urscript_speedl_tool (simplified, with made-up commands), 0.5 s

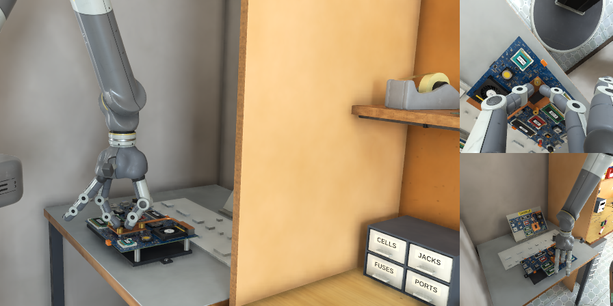R -234 356 1034, 0 100 0, -99 0 17, 9, tips 0 -17 176, 30 119 162, 0 16 178, -30 124 157. Base. Camera 437, 1 18 98, 100 -4 0

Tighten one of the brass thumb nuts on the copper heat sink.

speedl(in_tool([0.067, 0.023, -0.016, 0.00, 0.00, 0.00]), a=5)
rq_move(244)
set_thumb([0.000, 0.000, 0.000])
set_index([0.000, 0.000, 0.000])
set_middle([0.000, 0.000, 0.000])
set_ring([0.000, 0.000, 0.000])
set_base([0.001, 0.000, 0.000])
